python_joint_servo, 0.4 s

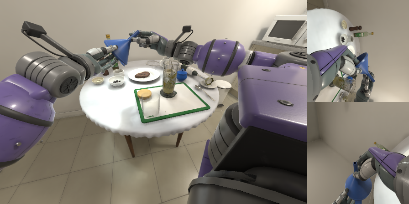R joints 122 113 -85 114 39 15 138, 487 -431 1093, 64 76 7, 74 -64 18, 11, tips 16 33 124, 24 60 126, 6 58 125, -10 43 56. L joints 112 -5 -68 87 42 -34 157, 507 -340 1069, -14 -96 25, -78 26 56, 0, tips 15 -40 124, 21 -53 125, 4 -53 125, -13 -58 121. Torso joints 264. Camera 173 -72 1156, 41 -66 -64, -85 -53 0
right.servo_j([2.135, 1.974, -1.478, 1.994, 0.674, 0.257, 2.416])
right.gripper.move(0.011)
right.move_thumb(0.016, 0.033, 0.124)
right.move_index(0.024, 0.060, 0.126)
right.move_middle(0.006, 0.058, 0.125)
right.move_ring(-0.010, 0.043, 0.056)
left.servo_j([1.956, -0.085, -1.180, 1.521, 0.734, -0.600, 2.732])
left.gripper.move(0.000)
left.move_thumb(0.015, -0.040, 0.124)
left.move_index(0.021, -0.053, 0.125)
left.move_middle(0.004, -0.053, 0.125)
left.move_ring(-0.013, -0.058, 0.121)
torso.move(0.264)

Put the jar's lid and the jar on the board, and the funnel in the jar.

right.servo_j([2.138, 1.974, -1.480, 1.994, 0.675, 0.257, 2.414])
right.gripper.move(0.016)
right.move_thumb(0.016, 0.030, 0.124)
right.move_index(0.024, 0.063, 0.126)
right.move_middle(0.006, 0.061, 0.125)
left.servo_j([1.956, -0.085, -1.180, 1.521, 0.735, -0.599, 2.733])
left.move_thumb(0.017, -0.053, 0.119)
left.move_index(0.020, -0.045, 0.122)
left.move_middle(0.004, -0.049, 0.124)
left.move_ring(-0.013, -0.057, 0.121)
